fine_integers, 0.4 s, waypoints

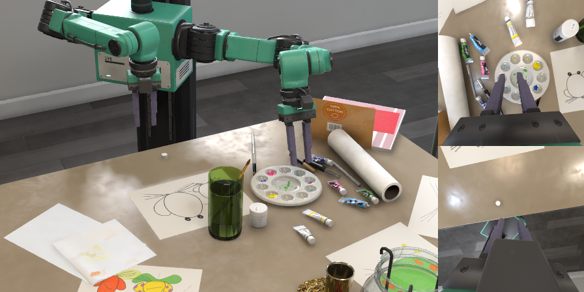R 373 143 861, 0 -1 -100, 50 -87 0, 30. L 402 558 845, 21 20 -96, 61 -79 -3, 26. Camera 1879 827 1736, -82 -27 -50, -31 95 1
37323,14333,86125,30295,8071,-97,3000,40199,55813,84506,-28351,-9552,-4057,2635

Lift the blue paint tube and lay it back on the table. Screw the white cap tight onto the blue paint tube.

37341,19083,84125,30336,8086,23,2987,42132,65931,84506,-24281,-14909,-5094,2635
